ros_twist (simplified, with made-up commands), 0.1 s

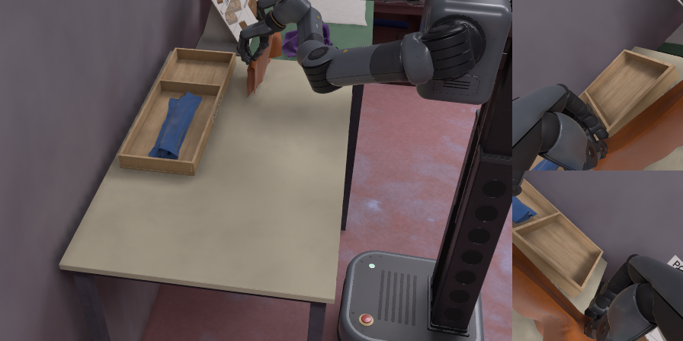R 586 -398 149, 8 -5 -100, 99 8 7, 0, tips 16 32 123, 23 46 123, 6 47 124, -13 48 121. L 590 -201 150, 7 6 -100, -99 9 -7, 0, tips 17 -43 121, 24 -57 124, 6 -56 123, -13 -53 121. Base. Camera 227 1426 1120, 16 -75 -65, -98 -21 0

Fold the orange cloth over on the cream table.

right_twist: {linear: {x: 0.000, y: 0.000, z: 0.000}, angular: {x: 0.00, y: 0.00, z: 0.00}}
right_gripper: {position: 0.000}
right_thumb: {thumb_x: 0.000, thumb_y: 0.000, thumb_z: 0.000}
right_index: {index_x: 0.000, index_y: 0.000, index_z: 0.000}
right_middle: {middle_x: 0.000, middle_y: 0.000, middle_z: 0.000}
right_ring: {ring_x: 0.000, ring_y: 0.000, ring_z: 0.000}
left_twist: {linear: {x: 0.000, y: 0.000, z: 0.000}, angular: {x: 0.00, y: 0.00, z: 0.00}}
left_gripper: {position: 0.000}
left_thumb: {thumb_x: 0.000, thumb_y: 0.000, thumb_z: 0.000}
left_index: {index_x: 0.000, index_y: 0.000, index_z: 0.000}
left_middle: {middle_x: 0.000, middle_y: 0.000, middle_z: 0.000}
left_ring: {ring_x: 0.000, ring_y: 0.000, ring_z: 0.000}
cmd_vel: {linear: {x: 0.000, y: 0.000}, angular: {z: 0.00}}
